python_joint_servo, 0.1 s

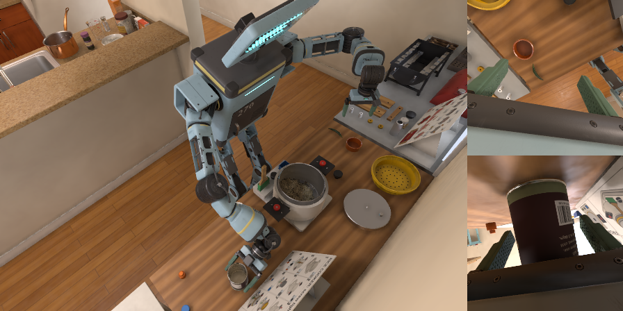R joints 84 34 -112 57 39 -90 -44, 526 -520 54, 0 -88 -47, 100 0 0, 100. L joints 111 62 -86 111 94 -95 5, 441 319 311, 0 0 -100, -71 -71 0, 107. Torso joints 475. Base. Camera 782 -664 1209, -49 37 -79, 67 74 -7
right.servo_j([1.462, 0.591, -1.954, 0.992, 0.687, -1.571, -0.762])
right.gripper.move(0.100)
left.servo_j([1.930, 1.085, -1.508, 1.945, 1.637, -1.663, 0.081])
left.gripper.move(0.107)
torso.move(0.475)
base.move(0.000, 0.000, 0.000)

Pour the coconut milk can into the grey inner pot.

right.servo_j([1.479, 0.600, -1.950, 1.032, 0.689, -1.601, -0.756])
right.gripper.move(0.103)
